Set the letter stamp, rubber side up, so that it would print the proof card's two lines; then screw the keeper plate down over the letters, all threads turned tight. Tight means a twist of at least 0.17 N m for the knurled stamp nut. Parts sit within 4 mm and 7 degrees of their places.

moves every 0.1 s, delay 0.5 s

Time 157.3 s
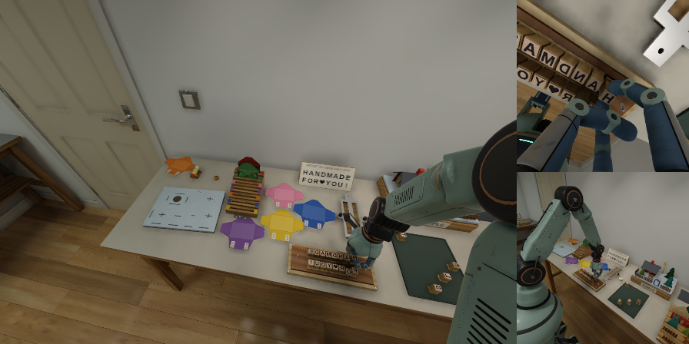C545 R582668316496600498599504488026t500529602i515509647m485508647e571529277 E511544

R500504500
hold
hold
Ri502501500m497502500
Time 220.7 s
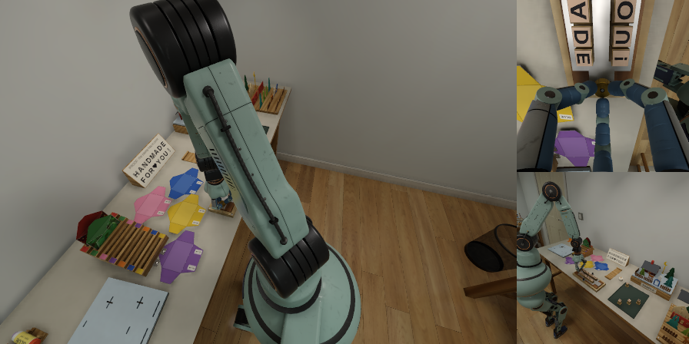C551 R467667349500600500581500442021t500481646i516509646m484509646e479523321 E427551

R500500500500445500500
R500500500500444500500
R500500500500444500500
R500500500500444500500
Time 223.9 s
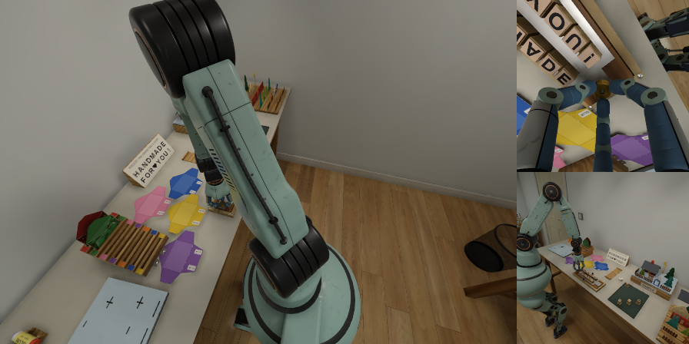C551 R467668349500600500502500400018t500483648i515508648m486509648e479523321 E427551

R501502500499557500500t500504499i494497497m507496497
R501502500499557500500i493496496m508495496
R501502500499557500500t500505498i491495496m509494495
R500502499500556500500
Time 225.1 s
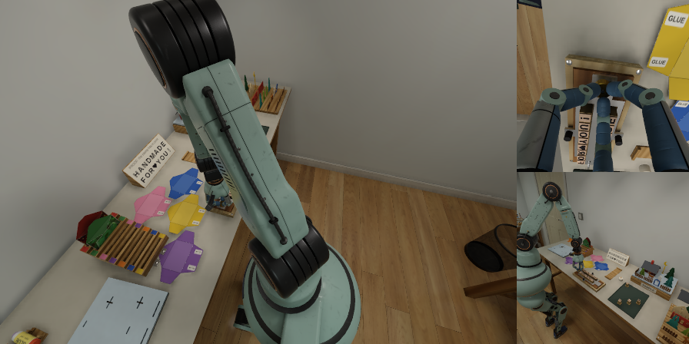C551 R467668349500600500436499577011t500488645i512507646m488508646e479523321 E427551

R500502499499556500500
R500502499499556501500
R500502499500557501500
R500502499500557500500
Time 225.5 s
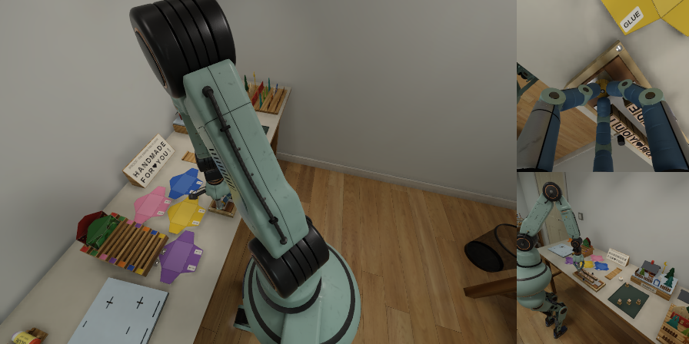C551 R467668349500600500514500599011t500488645i512506646m488508646e479523321 E427551

R500502499499557500500
R500502499499557500500
R500502499500557500500
R499502499500556500500
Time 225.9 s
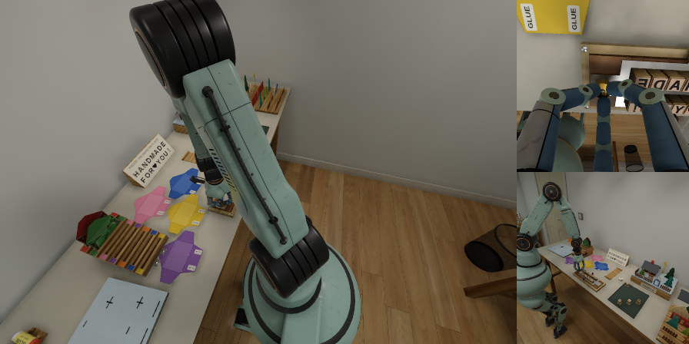C551 R467668349500600500582500557011t500488645i513506646m488508646e479523321 E427551

R499502499500556501500
R500501500500552501500
R500501500499533500500
R499501500499513500500
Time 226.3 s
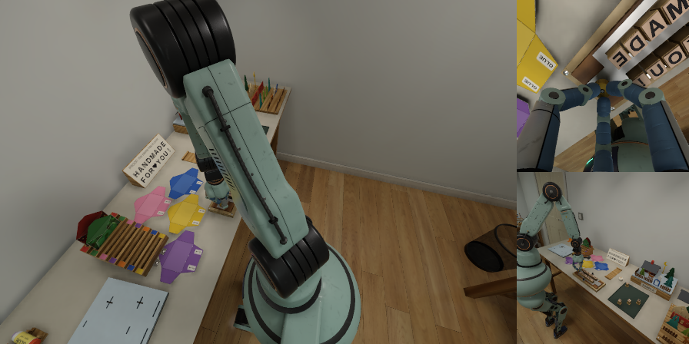C551 R467668349500600500597500476011t500488645i513506646m488508646e479523321 E427551

R500501500500503500500
hold
hold
R499500500
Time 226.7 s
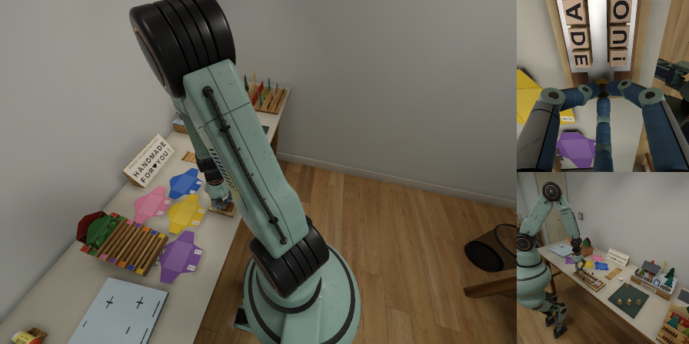C551 R467668349500600500554500416011t500487645i512506646m488507646e479523321 E427551

R499499500500496500500t500505498i492496496m508495496
R500499500500477500500t500498500i499501499m500499499
R500499500500456500500t500493502i504504501m495502501
R500499500500446500500t500492502i506504501m495503501
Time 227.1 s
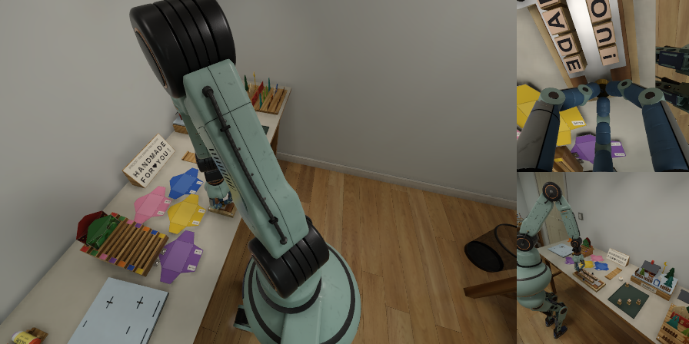C551 R467668349500600500549500413011t500487645i512506646m488507646e479523321 E427551

R500500500500444500500t500494501
R500500500500445500500t500498500
R500500500500445500500i501500500
R500500500501444500500
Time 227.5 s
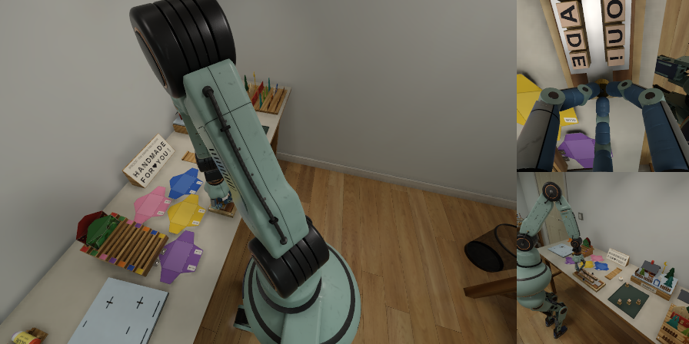C551 R467668349500600500575500434012t500485645i512507645m488507645e479523321 E427551

R500500500501444500500
R500500500500444499500
R500500500500444499500
R500500500500445500500
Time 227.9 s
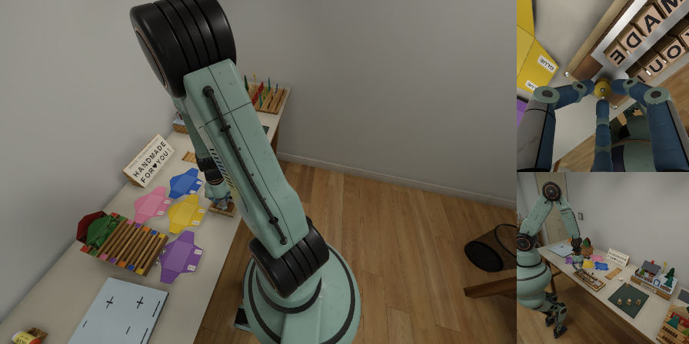C551 R467667349500600500599500511024t500480647i517510646m483509647e479523321 E427551

R500500500500445500500
R500500500500444500500
R500500500500444500500
R500500500500445500500
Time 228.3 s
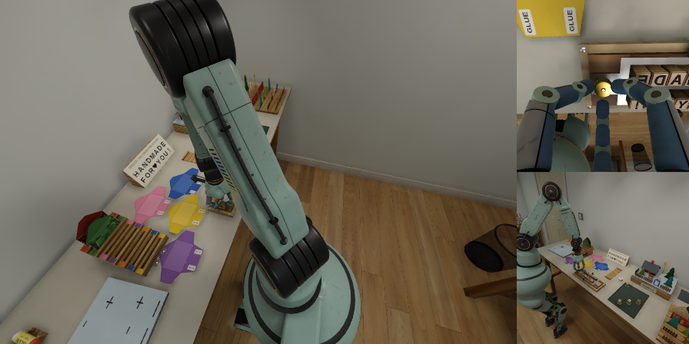C551 R467667349500600500558500581024t500480647i518510646m483510647e479523321 E427551

R500500500500445499500
R500500500500444499500
R500500500500444500500
R500500500500444500500
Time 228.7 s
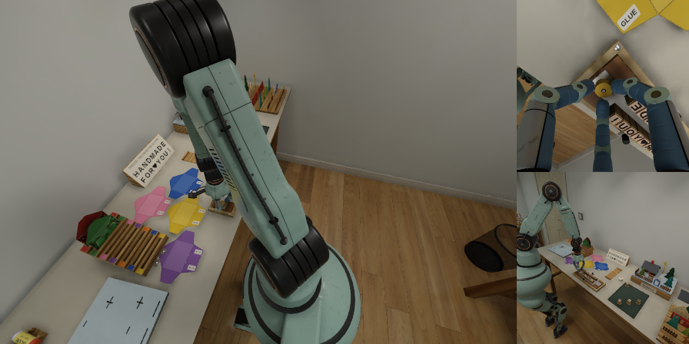C551 R467667349500600500479500598024t500480647i518510646m483510647e479523321 E427551

R500500500500445500500
R500500500500444500500
R500501500501444500500
R500501500501444500500
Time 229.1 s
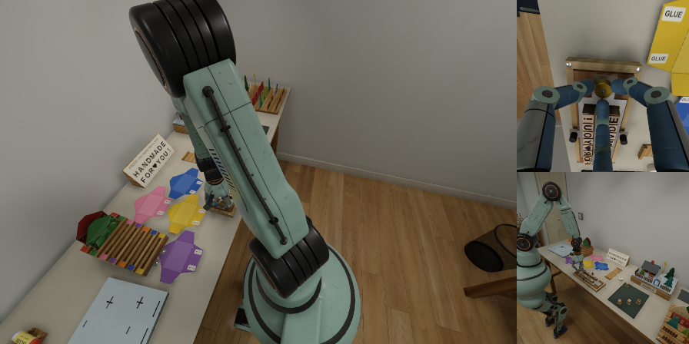C551 R467667349500600500413500550024t500480647i518510646m483510647e479523321 E427551

R500500500500445499500
R500500500500444499500
R500500500500444500500
R500500500500445500500
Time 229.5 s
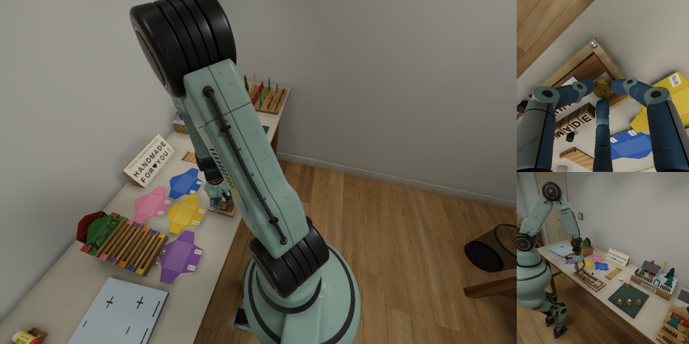C551 R467667349500600500405500469024t500480647i518510646m483510647e479523321 E427551

R500500500501448500500
R500500500500467500500
R500500500500488500500
R500500500
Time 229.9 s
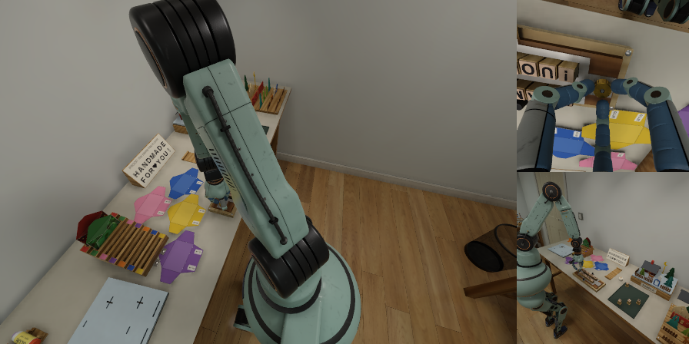C551 R467668349500600500459500409024t500480647i518510646m483510647e479523321 E427551

hold
Rt500505500i496498500m505498500
R500501500
R500502500500504500500t500505500i496498500m505497500
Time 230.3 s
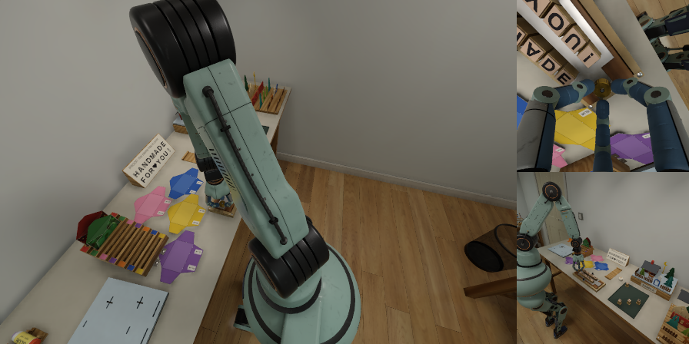C551 R467668349500600500508500400024t500480647i518510646m483510647e479523321 E427551

R500502501500521500500i496498500m504497500
R500501500500539500500t500501500i498499500m501499500
R500501500500549500500t500504498i495497497m506495496
R501502500500551500500t500506497i493496496m507494495
R501502500499550500500
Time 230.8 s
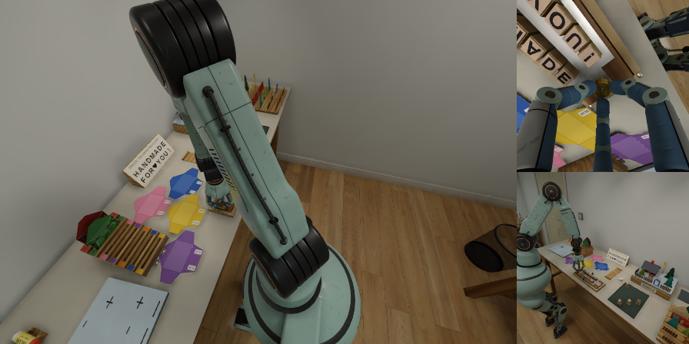C551 R467668349500600500507500400016t500484647i515508647m487508647e479523321 E427551

R501502501499551500500t500505498i494497497m508494496
R501502501500551500500t500505498i493496496m509493495
R500502500500551500500t500506498i491496496m510492495
R500502500500551500500t500506497i490495495m511491494
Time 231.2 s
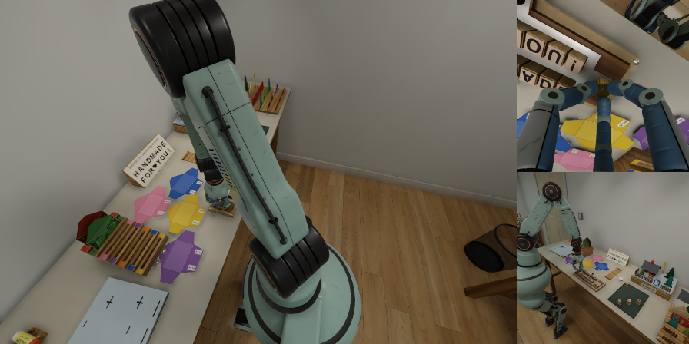C551 R467668349500600500452500412012t500486646i512507646m489508646e479523321 E427551

R500502500500551500500t500507497i489494494m512491493
R500502499500550501500t500508496i488494493m513490492
R501502499499551501500
R501502499499551500500
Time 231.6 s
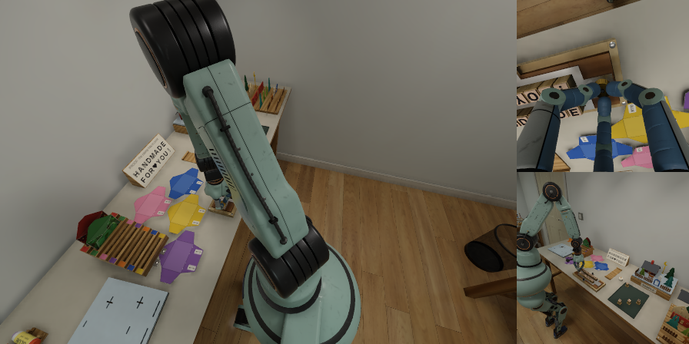C551 R467668349500600500405500468010t500488645i512506646m489509646e479523321 E427551

R500502499500548500500
R500502499500530500500
R500502499500512500500
hold
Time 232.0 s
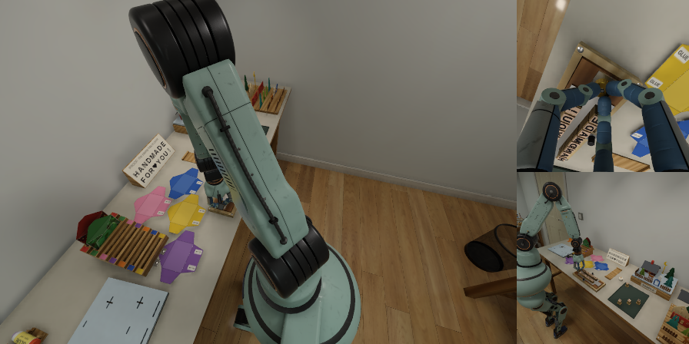C551 R467668349500600501409500541010t500488645i513506646m490509646e479523321 E427551

hold
R500500499i486496493m510487492
R500499499499497500500t500504498i490498496m506490495
R500499499500480500500t500497500i498503499m497495498
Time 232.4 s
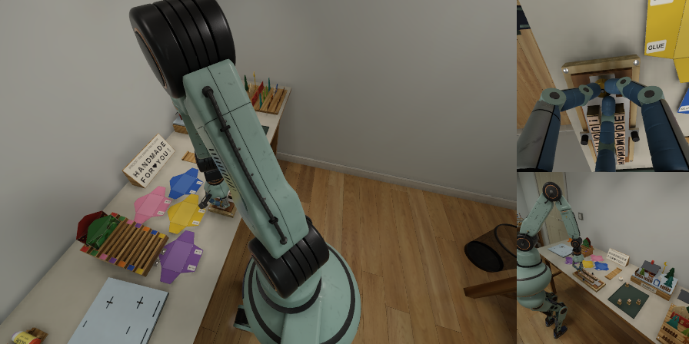C551 R467668349500600500443500582011t500488645i515502645m493513646e479523321 E427551

R500499499500461500500t500492501i504506501m491498500
R500499500500452500500t500491501i506507501m490499500
R500500500500450500500i505506502m491500501
R500500500500451500500t500498501m496500501
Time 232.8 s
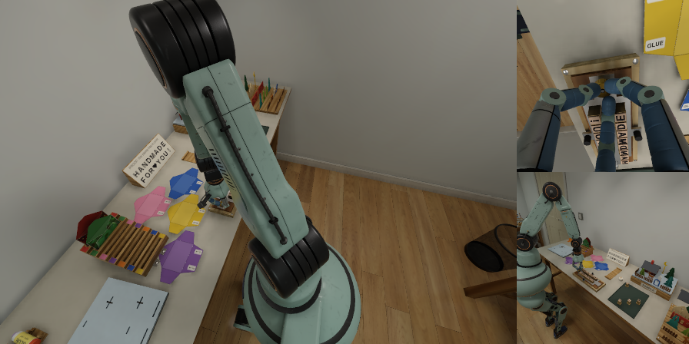C551 R467668349500600500442500581011t500488645i514502645m493513646e479523321 E427551

R500500500500450500500
R500500500500450500500
R500500500501450500500
R500500500501450500500
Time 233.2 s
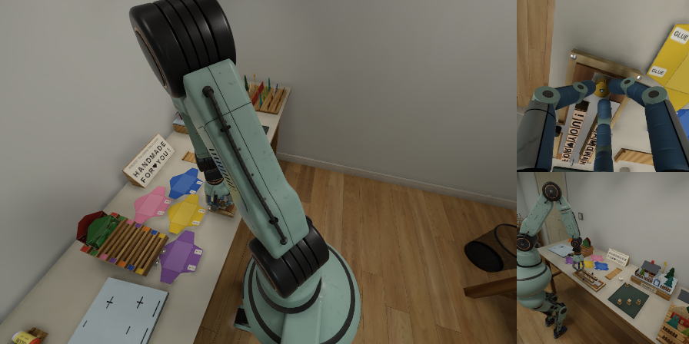C551 R467667349500600500404500529024t500479646i518509646m483510646e479523321 E427551

R500500500500450499500
R500500500500450499500
R500500500500450500500
R500500500500450500500
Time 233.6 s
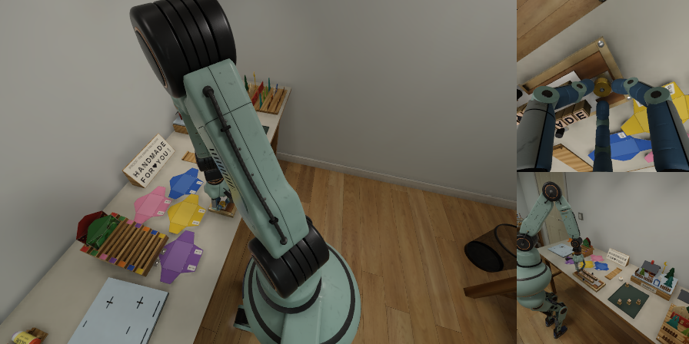C551 R467667349500600500410500456026t500479647i518511647m482510647e479523321 E427551

R501500500500453500500
R500501500500470500500
hold
R500500500
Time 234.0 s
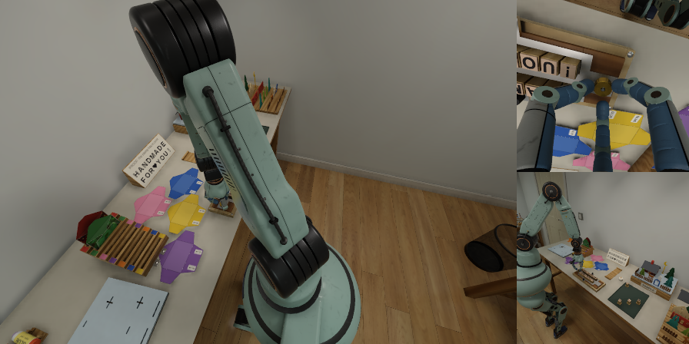C551 R467667349500600500463500407026t500479647i518511647m482510647e479523321 E427551

hold
Rt500506500i495497500m505497500
R501501500
R501503499t500506500i495497500m505497500
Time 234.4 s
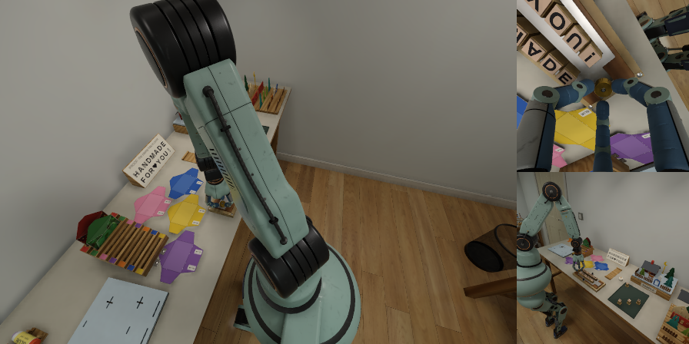C551 R467668349500600500508500400026t500479647i518511647m482510647e479523321 E427551

R501503499t500505500i495497500m505497500
R500502499t500506497i492495496m507496496
hold
R500503499500500500500
R500503500m506497497
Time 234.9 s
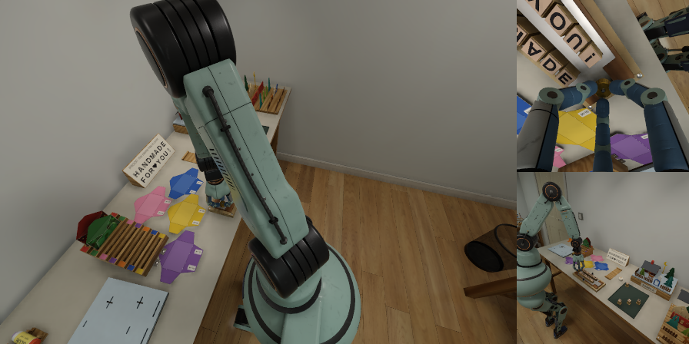C551 R467668349500600500508500400016t500485647i514508647m486508647e479523321 E427551

Rt500504498i493496496
Rt500505498i492496496m508496496
Rt500506497i491495495m509496495
Ri490494494m510495494
Rt500507497i489494494m511494494
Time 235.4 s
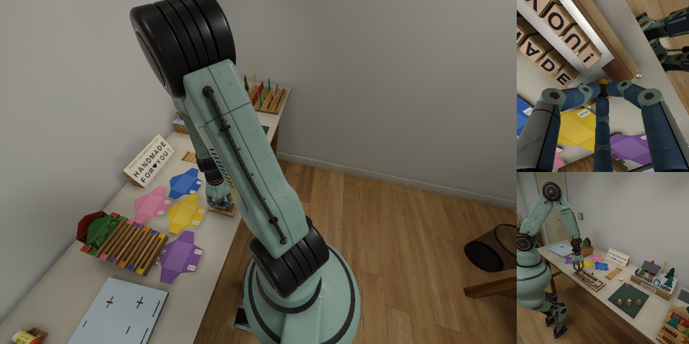C551 R467668349500600500508500400010t500488645i512507646m488506646e479523321 E427551

R500504500500502500500t500508496i488493493m512494493
R500506500500506500500t500509495i487493492m513493492
R500506500500516500500t500510495i486492491m514492492
R500506500500527500500t500511495i484492491m515492491
R500506500499533500500t500512494i482492490m515490490
R501506500499534500500i481492489m515489490
R501506500499534500500t500513493i479492488m516487489
R501506499499534500500i477492487m516485488
